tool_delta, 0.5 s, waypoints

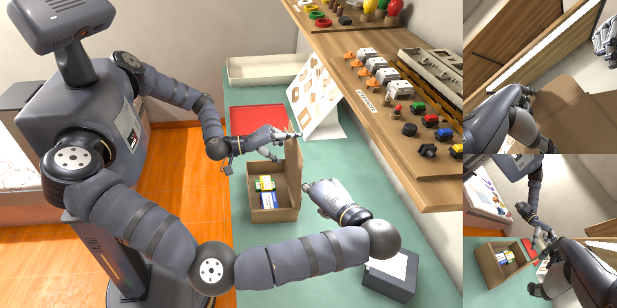R 188 594 458, 1 81 58, -53 -49 69, 32, tips 15 14 125, 15 80 126, 6 44 74, -10 40 66, -22 39 59. L 152 588 655, 88 48 3, -48 88 -3, 75, tips 15 13 123, 16 -110 122, 6 -44 74, -10 -40 66, -21 -39 59. Base. Camera 1664, -3 68 74, 100 4 0

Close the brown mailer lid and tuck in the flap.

R499500500500500500499t500501500i500500500m500500499r500500500l501500499 L507539493513508481490t500500500i499511504m500500499r500499500l500500500 B500500500
